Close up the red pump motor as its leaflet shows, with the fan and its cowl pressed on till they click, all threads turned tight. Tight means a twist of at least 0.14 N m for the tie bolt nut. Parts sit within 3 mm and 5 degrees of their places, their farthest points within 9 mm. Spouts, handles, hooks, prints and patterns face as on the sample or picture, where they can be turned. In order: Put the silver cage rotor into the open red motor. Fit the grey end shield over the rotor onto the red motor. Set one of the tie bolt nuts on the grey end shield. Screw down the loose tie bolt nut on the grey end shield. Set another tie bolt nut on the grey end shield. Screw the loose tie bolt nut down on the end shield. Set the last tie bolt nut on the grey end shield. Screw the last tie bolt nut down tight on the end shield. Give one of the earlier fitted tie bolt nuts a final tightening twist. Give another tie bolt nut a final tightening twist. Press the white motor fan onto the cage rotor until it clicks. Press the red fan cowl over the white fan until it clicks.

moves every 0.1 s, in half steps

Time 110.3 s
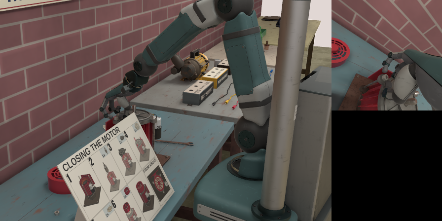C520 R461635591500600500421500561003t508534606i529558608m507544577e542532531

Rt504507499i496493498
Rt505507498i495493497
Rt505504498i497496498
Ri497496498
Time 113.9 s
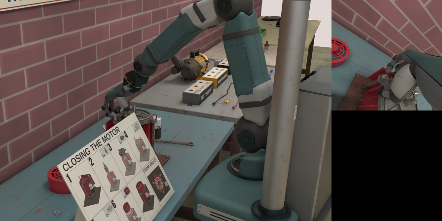C520 R461635591500600500421500561007t515531606i522562608m507544577e542532532

Rt490502500i508496500
Rt495503500i504495499
Rt500505499i499494498
Rt504507499i496492498
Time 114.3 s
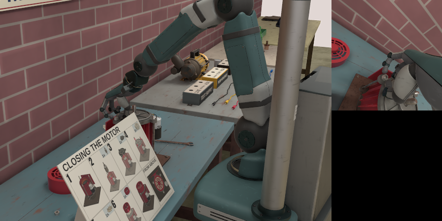C520 R461635591500600500421500561001t508535606i528557607m507544577e542532532

Rt506506499i496494498
hold
Ri496496498
Rt505504498
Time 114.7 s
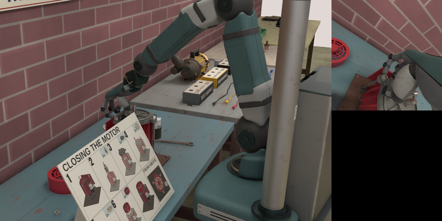C520 R461635591500600501421500561000t510536607i526556608m507544577e542532532

Rt506504497i496496497
Rt506504497i496496497
Rt506504497i496496497
Rt506505497
